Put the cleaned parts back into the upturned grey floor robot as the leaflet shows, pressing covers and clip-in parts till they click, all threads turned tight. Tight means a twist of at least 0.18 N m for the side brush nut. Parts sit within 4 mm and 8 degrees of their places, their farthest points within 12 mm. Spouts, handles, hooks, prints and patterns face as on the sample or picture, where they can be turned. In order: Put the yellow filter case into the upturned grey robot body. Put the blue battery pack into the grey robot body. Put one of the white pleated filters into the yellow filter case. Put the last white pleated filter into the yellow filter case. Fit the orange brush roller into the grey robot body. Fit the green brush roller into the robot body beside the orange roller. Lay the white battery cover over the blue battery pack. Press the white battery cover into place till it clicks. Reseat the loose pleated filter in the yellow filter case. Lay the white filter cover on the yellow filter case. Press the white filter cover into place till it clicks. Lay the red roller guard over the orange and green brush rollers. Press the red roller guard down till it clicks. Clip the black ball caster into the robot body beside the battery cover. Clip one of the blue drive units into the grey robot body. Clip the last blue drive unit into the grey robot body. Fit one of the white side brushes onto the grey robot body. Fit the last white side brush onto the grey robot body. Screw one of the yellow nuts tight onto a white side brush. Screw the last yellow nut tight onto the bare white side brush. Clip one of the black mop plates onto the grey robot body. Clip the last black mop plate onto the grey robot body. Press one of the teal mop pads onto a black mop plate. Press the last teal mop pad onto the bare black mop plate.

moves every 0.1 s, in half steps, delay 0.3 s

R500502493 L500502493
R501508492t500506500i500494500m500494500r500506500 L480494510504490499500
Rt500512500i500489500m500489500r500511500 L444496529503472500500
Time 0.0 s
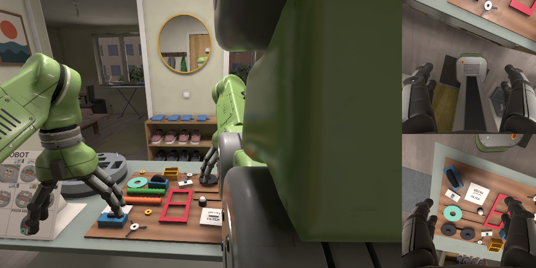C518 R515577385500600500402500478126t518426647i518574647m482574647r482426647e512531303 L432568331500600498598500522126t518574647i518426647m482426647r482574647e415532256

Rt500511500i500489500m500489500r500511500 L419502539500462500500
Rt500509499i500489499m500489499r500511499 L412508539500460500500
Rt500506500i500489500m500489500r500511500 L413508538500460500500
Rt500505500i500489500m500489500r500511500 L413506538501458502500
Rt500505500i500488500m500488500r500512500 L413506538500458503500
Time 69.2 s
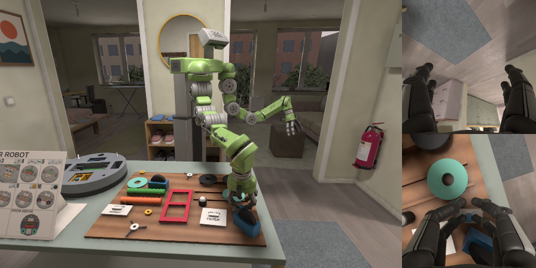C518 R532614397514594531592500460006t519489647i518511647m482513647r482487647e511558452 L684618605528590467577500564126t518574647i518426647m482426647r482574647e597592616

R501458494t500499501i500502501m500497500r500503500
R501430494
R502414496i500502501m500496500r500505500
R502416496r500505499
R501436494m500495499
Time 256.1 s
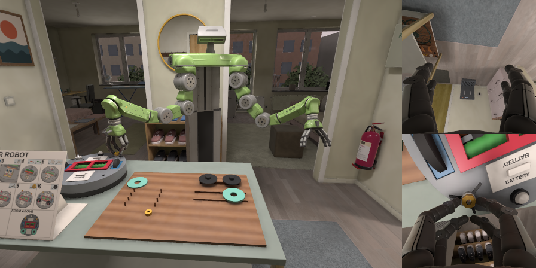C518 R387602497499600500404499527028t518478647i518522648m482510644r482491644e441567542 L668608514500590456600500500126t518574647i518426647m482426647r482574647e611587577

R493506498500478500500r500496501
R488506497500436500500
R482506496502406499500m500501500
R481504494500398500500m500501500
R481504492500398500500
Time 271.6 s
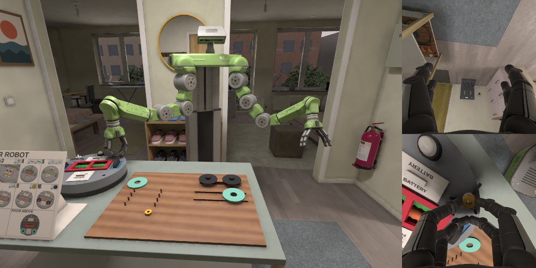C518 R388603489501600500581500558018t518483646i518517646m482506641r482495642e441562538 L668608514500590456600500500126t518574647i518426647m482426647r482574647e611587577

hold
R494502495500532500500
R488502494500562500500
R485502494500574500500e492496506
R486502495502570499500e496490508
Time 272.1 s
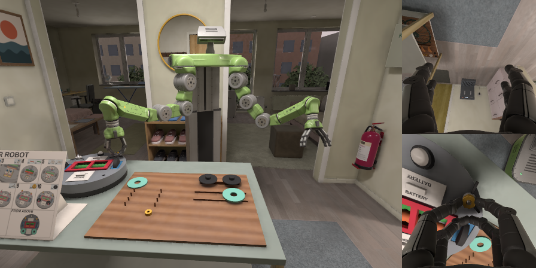C518 R388603489500600500587500550018t518483646i518517646m482506641r482495642e440562538 L668608514500590456600500500126t518574647i518426647m482426647r482574647e611587577

R489502496502544499500e500490510
R495502496
hold
R496502495501502502500i499465480r500520488
hold
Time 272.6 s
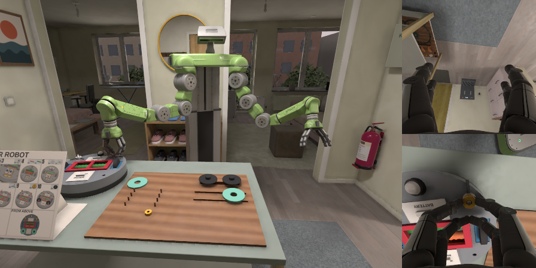C518 R385603489501600500600499498019t517483646i518518646m482506641r482495642e438563537 L668608514500590456600500500126t518574647i518426647m482426647r482574647e611587577

hold
Rt501518492i499472487m500484492r500515492
Rt500506498i500490497m500494498r500506498
Rt500499500i500501500m500501500r500499500
Rt500499500r500499500
Rt500498499i500501499m500501499r500499499
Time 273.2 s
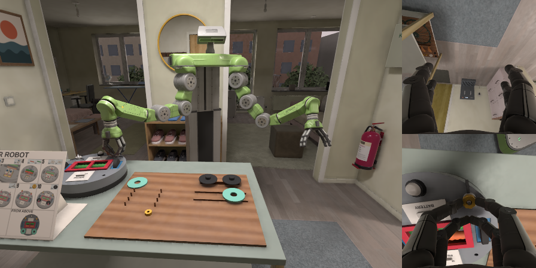C518 R385602489500600500600500497019t517483646i518518647m482506642r482495642e438563537 L668608514500590456600500500126t518574647i518426647m482426647r482574647e611587577

Rt500498500i500501500m500502500r500498500
Rt501494500i500504499m500508501r500492501
Rt501494500i500506499m500513503r500486503
Rt501496500i500504499m500513503r500486503
Ri500502500m500510503r500489503
R498504497m500506502r500493502
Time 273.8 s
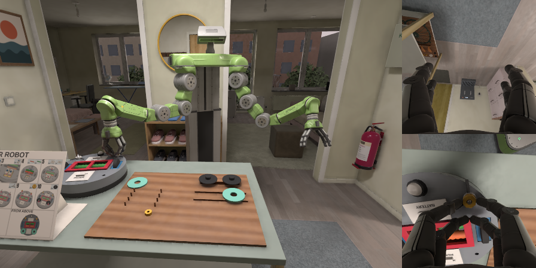C518 R385602489500600500600500496027t517479646i518522647m482510642r482491643e438562536 L668608514500590456600500500126t518574647i518426647m482426647r482574647e611587577

R498488497t500499500m500504501
R498472497
R498464494e502458513 Le500504510
R496470495r500499500e502458513
R496484495e504472515 Le498500511
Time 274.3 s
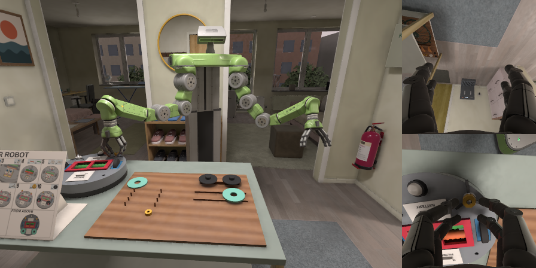C518 R385601489500600500600500496035t518475646i518526646m482524646r482476646e438561536 L668608514500590456600500500126t518574647i518426647m482426647r482574647e611587577

hold
hold
hold
hold
hold
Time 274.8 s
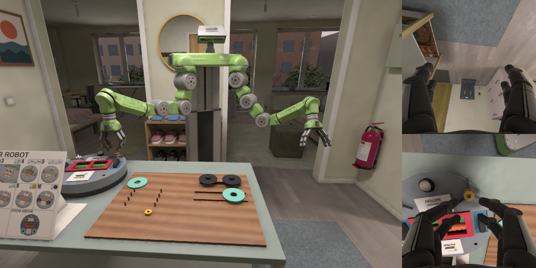C518 R385594489500600500600500496036t518474646i518526646m482525646r482474647e438555536 L668608514500590456600500500126t518574647i518426647m482426647r482574647e611587577

R498506497
R496508495
hold
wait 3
B502492508
B505479520
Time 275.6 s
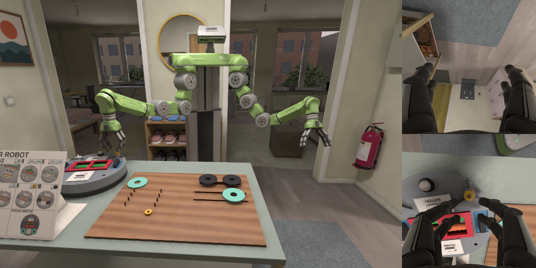C518 R385594488500600500600500496036t518474646i518526646m482525646r482474647e438555536 L668608514500590456600500500126t518574647i518426647m482426647r482574647e611587577

B509466534
B511456543
B511449547
B511447549
B511451546
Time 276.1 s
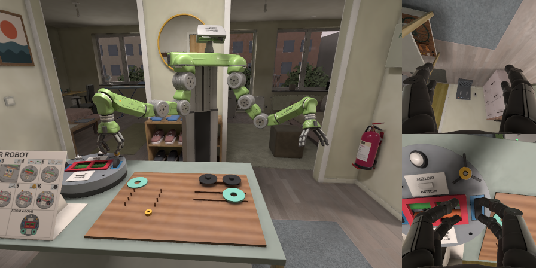C518 R387593473499600500600501504036t518474646i518526646m482525646r482474647e435555527 L667609520503590456600501508126t518574647i518426647m482426647r482574647e605587578

B510460540
B507471530
B504484517
hold
hold
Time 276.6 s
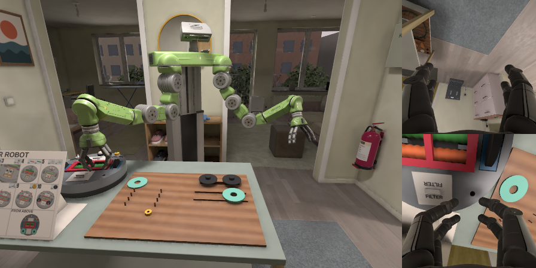C518 R388594437500600500598500520036t518474646i518526646m482525646r482474647e428555498 L656607531511590458597500524126t518574647i518426647m482426647r482574647e586587578

hold
hold
hold
hold
hold
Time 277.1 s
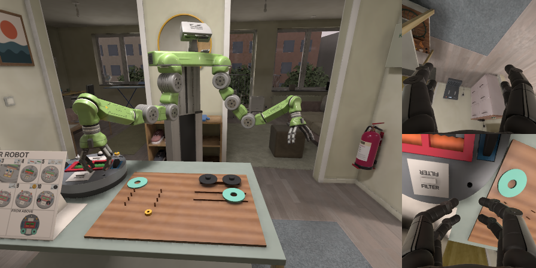C518 R390593434500600500598500522036t518474646i518526646m482525646r482474647e428555494 L657608533511590458597500526126t518574647i518426647m482426647r482574647e584587578

hold
hold
R533504480500496500500e521488512 Le503500508
R565506463500492500500e538488507 L499502496
R584506455500490500500
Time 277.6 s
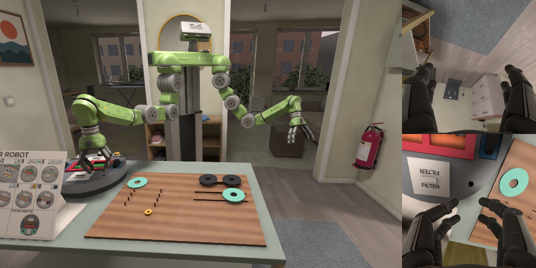C518 R390594434500600500598500522036t518474646i518526646m482525646r482474647e427555494 L656608532511590458597500526126t518574647i518426647m482426647r482574647e584587578

R591504451500490500500
R592504449500490500500
R588504447500490500500
R585506443502490499500
R584504439500490497500
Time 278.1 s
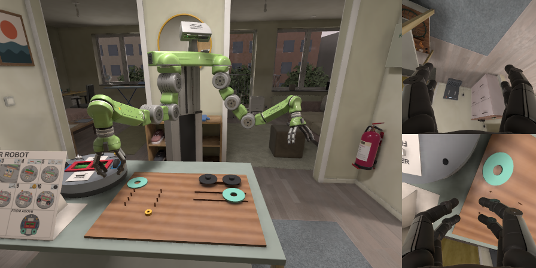C518 R409594425499600500596501530036t518474646i518526646m482525646r482474647e435554491 L656608532511590458597500526126t518574647i518426647m482426647r482574647e584587578

R581504431499488498500
R577506427497488500500
R573512425499488498500
R566522425499488498500
R553542435
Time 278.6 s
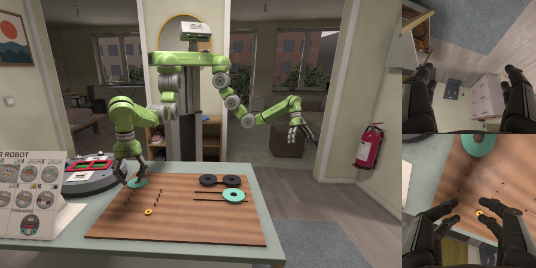C518 R433594409500600500592500539036t518474646i518526646m482525646r482474647e444553481 L656608532511590458597500526126t518574647i518426647m482426647r482574647e583587578

R539562448497496500500
R522570466
R507568480
R500546487
hold
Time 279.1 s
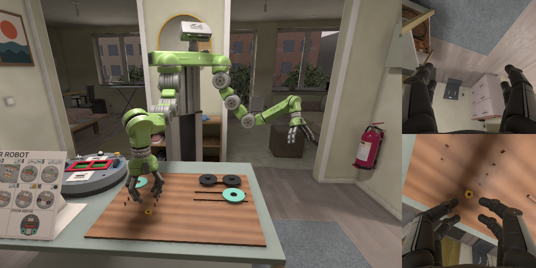C518 R448603394500600500589500546036t518474646i518526646m482525646r482474647e451551468 L656608532511590458597500526126t518574647i518426647m482426647r482574647e583587578

hold
R498506494
R498510494500498500500
R500530493501494502500
R500548493501490502500
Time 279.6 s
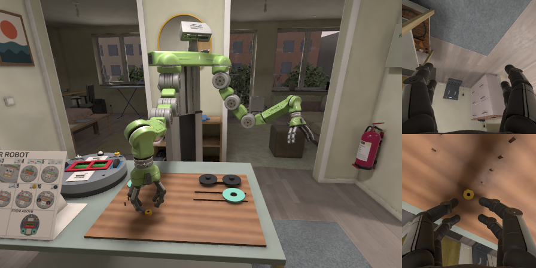C518 R449609393500600499589500546036t518474646i518526646m482525646r482474647e452555468 L656608532511590458597500526126t518574647i518426647m482426647r482574647e583587578

R500552493
R498546491
R498530491
hold
hold
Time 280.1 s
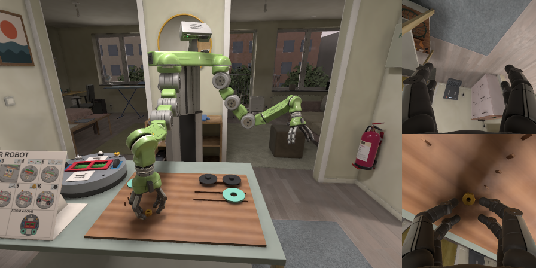C518 R449618394499600500587501550036t518474646i518526646m482525646r482474647e452557468 L656608532511590458597500526126t518574647i518426647m482426647r482574647e583587578

R501506492
hold
Rt500505500i500495500m500495500r500506500
Rt500510500i500489500m500490500r500511500
Rt500511500i500489500m500489500r500512500
Rt500511500i500489500m500489500r500510500
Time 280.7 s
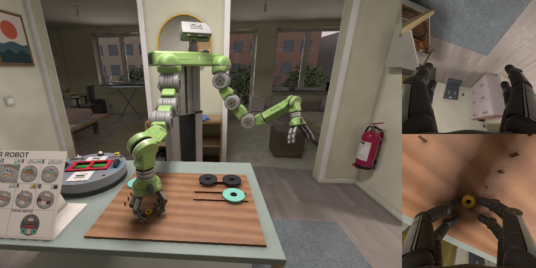C518 R449620394499600500587501550036t518474646i518526646m482525646r482474647e452558468 L656608532511590458597500526126t518574647i518426647m482426647r482574647e583587578

Rt500501499i500496498m500498499r500503498
Rt500504497i500491495m500496497r500505496
Rt500507496i500487494m500494496r500507496
Ri500489496
R498488491t500510496i500488496m500494498r500506498
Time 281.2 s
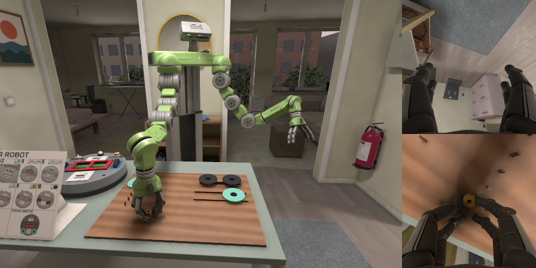C518 R449619394499600499587501550021t518482648i518519648m482513646r482487646e452558468 L656608532511590458597500526126t518574647i518426647m482426647r482574647e583587578

R498456494
R493428498
R488416504502500499500t500509497
R476418515502496499500
R460434530503492500500
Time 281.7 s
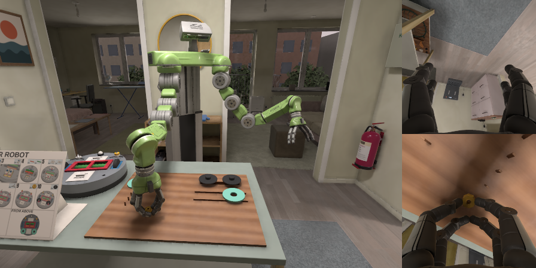C518 R449615394499600499587501550020t518482646i518518646m482507642r482494643e452557468 L656608532511590458597500526126t518574647i518426647m482426647r482574647e583587578

R444454542503484500500
R432474553503474500500
R424490562503468500500
R419500569503468500500
R417506570503472500500
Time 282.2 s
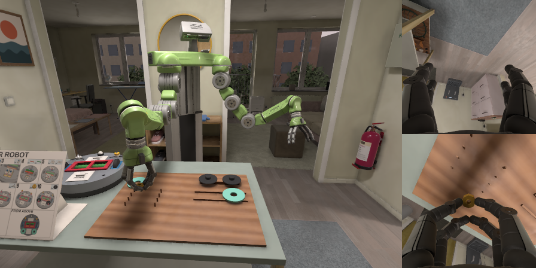C518 R441594401500600499583501556020t518482646i518518646m482507643r482494643e448552473 L656608532511590458597500526126t518574647i518426647m482426647r482574647e583587578

R416508568503472500500
R416508568503472500500
R415506569503472500500e482482569 Le503500508
R416506571503472500500e484486565
R416506571503472500500e485500559
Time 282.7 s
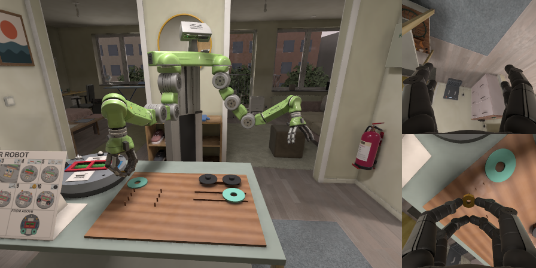C518 R419592420500600499565501576020t518482646i518518646m482507643r482494643e440553489 L656608532511590458597500526126t518574647i518426647m482426647r482574647e583587578

R416506568503474500500e484504552
R416506568503474500500e482506546 Le505498506
R416506568501472502500e482506546
R416506568501472502500e484498545
R417506570503474500500e481494542
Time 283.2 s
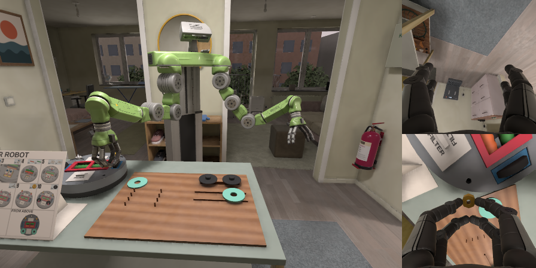C518 R397592440500600499543500590020t518482646i518518646m482507643r482494643e433553501 L656608532511590458597500526126t518574647i518426647m482426647r482574647e584588578

R417504570503474500500e479490538
R417506570501472502500e478488537
R416504568501472502500e475486534
R417506570500472500500e471484532
R417506570501472502500e470478533 Le502500509
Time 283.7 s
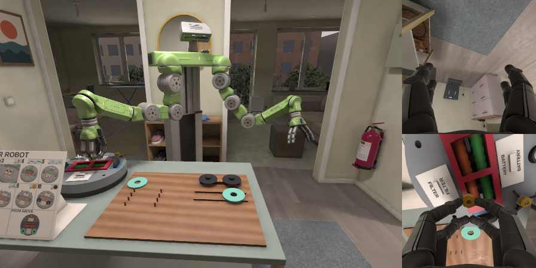C518 R375592461501600500519500598020t518482646i518518646m482507643r482494643e426555509 L656608532511590458597500526126t518574647i518426647m482426647r482574647e584587578

R419506566501472502500
R426504561501472502500
R435510554501476502500
R447522542501486502500
R465524526500494500500
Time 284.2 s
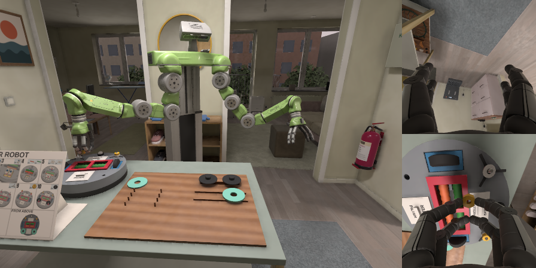C518 R352593480501600500493500600020t518482646i518518646m482507643r482494643e415551515 L656608532511590458597500526126t518574647i518426647m482426647r482574647e583587578

R483514510
hold
R499504496501500502500
hold
R498506497
